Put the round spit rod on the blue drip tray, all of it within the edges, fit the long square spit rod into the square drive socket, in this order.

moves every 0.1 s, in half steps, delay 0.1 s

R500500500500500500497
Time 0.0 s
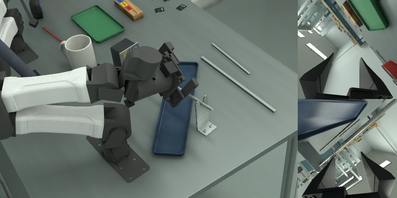C544 R499690467569528566445461574075 L406689590583514553451564559075

hold
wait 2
R500500500498498500500
hold
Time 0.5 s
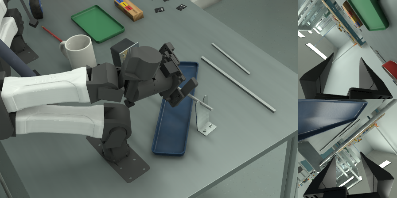C544 R499690467569528566445461574072 L406689590583514553451564559075

hold
R498498502
hold
R498500500500500500500
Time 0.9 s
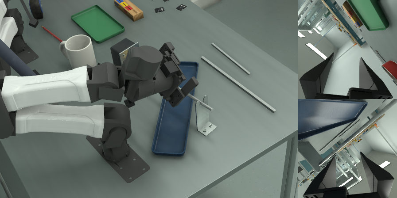C544 R499690467569529566445462574072 L406689590583514553451564559075

hold
hold
R498502500500500502473
hold
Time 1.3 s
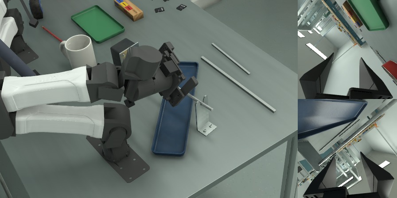C544 R499690467569528566445462574072 L406689590583514553451564559075

hold
hold
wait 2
R506482522487498507500
R509466545471492510500
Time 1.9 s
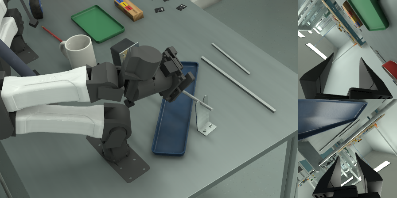C544 R499690467569529566445462574045 L406689590583514553451564559075

R502462552451480507500
R487476545438464498503
R472496528433448487500
R459510509433438479500
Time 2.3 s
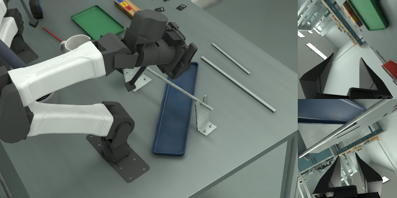C544 R500683476561547564437480575048 L406689590583514553451564559075

R454518499436434476500
R454520497438432474500
R456518495438432474500
R458516495438432474503
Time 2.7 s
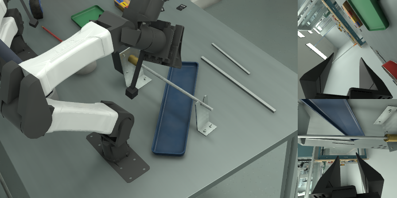C544 R493686477545565561413518545048 L406689590583514553451564559075

R460516495440432474500
R460516495440432474500
R460516495440432474500
R460514495440434474500
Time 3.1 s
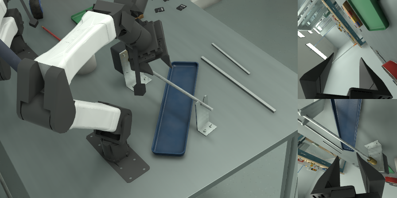C544 R485689476533581549409541494051 L406689590583514553451564559075

R466512496446440476500
R476508494455452479500
R488504495473470486500
hold
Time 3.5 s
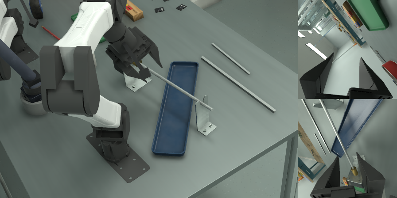C544 R478691476530590531427543447051 L406689590583514553451564559075

hold
R502498500498498498500
R502498500498498498494
hold
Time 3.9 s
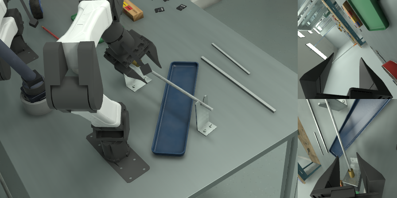C544 R478692476531591528431542441051 L406689590583514553451564559075

hold
hold
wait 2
R505510512500494500490
R510522527502490500480
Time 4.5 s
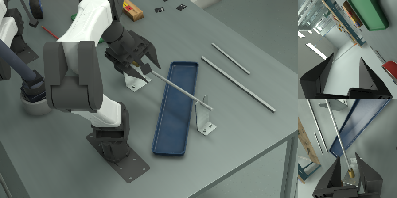C544 R478692476531591528431542440045 L406689590583514553451564559075

R512532535504486502500
R514534533504488504495
R510532527
R509528519502496502500
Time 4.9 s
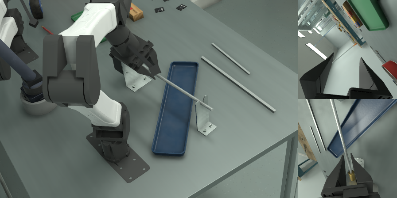C544 R480697482528591532435542436020 L406689590583514553451564559075

R505518510
hold
hold
R498502500500498500480
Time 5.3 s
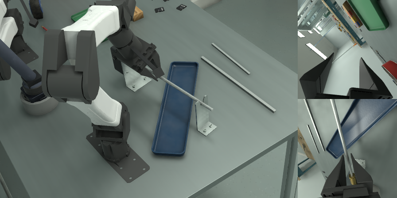C544 R481700483527590533436542436020 L406689590583514553451564559075

hold
R498502500
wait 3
R509502493
R519502481
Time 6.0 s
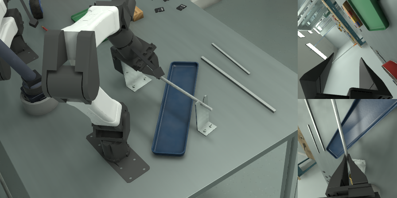C544 R481700483527590533436543436007 L406689590583514553451564559075

R530502470
R539500463500500498500
R536490466
R528478476
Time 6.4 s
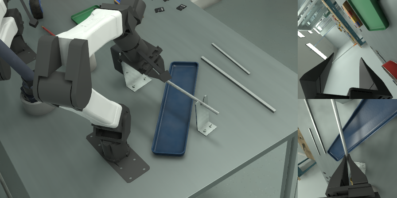C544 R486700479527590534436543436007 L406689590583514553451564559075

R517462487
R508452499500504498500
R505458510498526502500
R507476521498554506500
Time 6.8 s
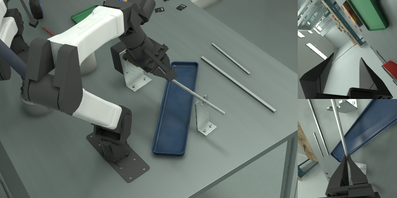C544 R489694476527590533436543436007 L406689590583514553451564559075

R508494525497570508500
R508508523495576508500
R509526521495576508500
R509542517496574506500
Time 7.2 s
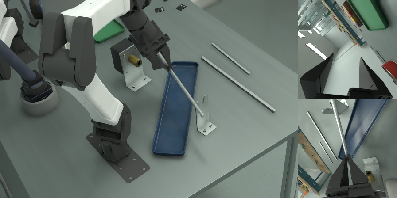C544 R490693480532593520414537466007 L406689590583514553451564559075

R507560513496566506500
R505572510496556504500
R506570506496536502500
R504562500
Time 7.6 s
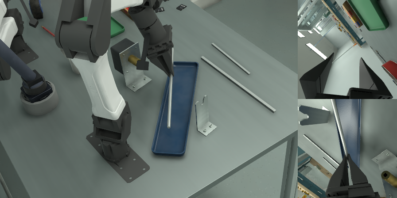C544 R491703484532595504405532505007 L406689590583514553451564559075

R504538496
R504516494
hold
hold
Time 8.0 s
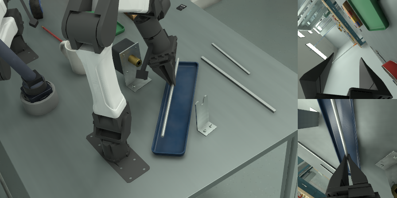C544 R491711484531595501406531511007 L406689590583514553451564559075

R513518489500502506500
R523536484499502514500
R521542485499500514500
R511534491497500508510
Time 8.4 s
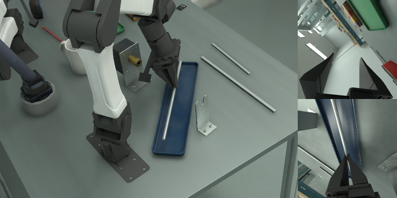C544 R493715483527596501405527513007 L406689590583514553451564559075

R504522494498500502509
hold
hold
hold
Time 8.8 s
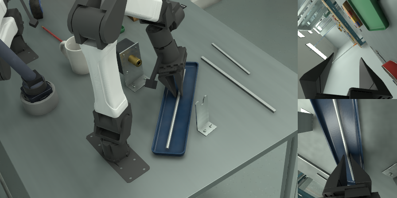C544 R494719482524597501404524513016 L406689590583514553451564559075

hold
R504474500499498492505
R510448503497494484510
R535442516497478484500
R562454530499458492504
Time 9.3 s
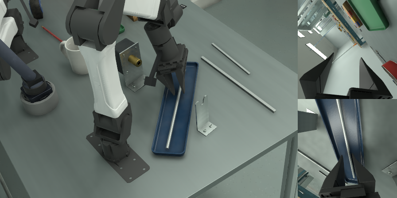C544 R495717482527596500404527512026 L406689590583514553451564559075

R585474544498440502500
R597492551497432510503
R602502555497428514500
R601504553497430514500
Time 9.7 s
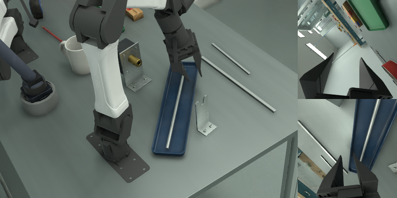C544 R507709488529595507406530484033 L406689590583514553451564559075

R581504542497442512500
R560502530497456510500
R533502516498474506500
hold
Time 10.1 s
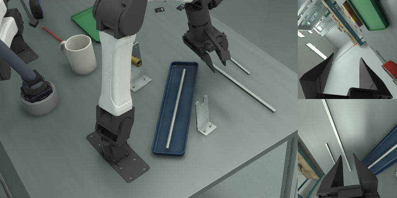C544 R525710497516597516420522444033 L406689590583514553451564559075

hold
hold
R498500500500500502508
hold
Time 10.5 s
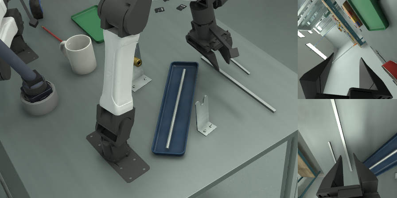C544 R527710498515598516422521441033 L406689590583514553451564559075

hold
hold
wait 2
R503522510493498510491
R509542519487498517483
